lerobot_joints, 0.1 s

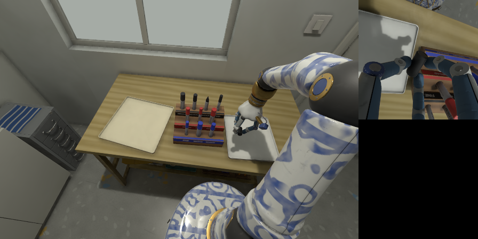R joints 25 23 18 108 0 60 -85, 446 -45 167, -15 13 -98, 23 97 10, 24, tips 0 -21 147, 16 10 146, -18 11 146. Torso joints 534. Base. Camera 14 161 751, 61 8 -79, 13 -99 0
{"j1.pos": 25.1, "j2.pos": 22.9, "j3.pos": 17.8, "j4.pos": 108.0, "j5.pos": -0.4, "j6.pos": 59.8, "j7.pos": -84.9, "grip.pos": 17, "thumb_x.pos": 0.0, "thumb_y.pos": -20.6, "thumb_z.pos": 147.0, "index_x.pos": 15.7, "index_y.pos": 10.0, "index_z.pos": 146.1, "middle_x.pos": -17.7, "middle_y.pos": 11.0, "middle_z.pos": 146.3, "t1.pos": 534.2, "forward.pos": 0.0, "left.pos": 0.0, "turn_left.pos": 0.0}

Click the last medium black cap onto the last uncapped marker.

{"j1.pos": 24.5, "j2.pos": 24.7, "j3.pos": 17.6, "j4.pos": 97.3, "j5.pos": 4.2, "j6.pos": 73.9, "j7.pos": -78.3, "grip.pos": 6, "thumb_x.pos": 0.0, "thumb_y.pos": -14.9, "thumb_z.pos": 145.0, "index_x.pos": 14.1, "index_y.pos": 6.9, "index_z.pos": 145.0, "middle_x.pos": -14.5, "middle_y.pos": 6.5, "middle_z.pos": 144.4, "t1.pos": 534.2, "forward.pos": 0.0, "left.pos": -0.2, "turn_left.pos": 0.0}
